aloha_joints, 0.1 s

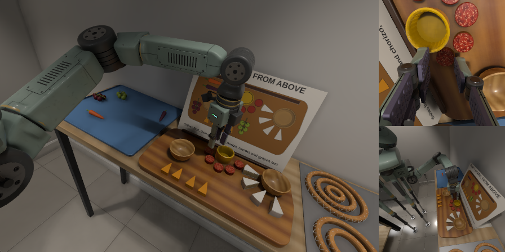R joints 6 114 82 96 72 93 -154, 513 -434 94, 11 -5 -99, -76 64 -12, 31. Torso joints 584. Base. Camera 83 -346 435, 81 1 -58, 13 -98 16
[0.100, 1.995, 1.433, 1.683, 1.254, 1.627, -2.694, 0.26, 0.584, 0.000, 0.000, 0.000]

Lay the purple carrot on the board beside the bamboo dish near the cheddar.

[-0.041, 1.971, 1.378, 1.769, 1.239, 1.651, -2.486, 0.25, 0.583, 0.000, 0.000, 0.000]
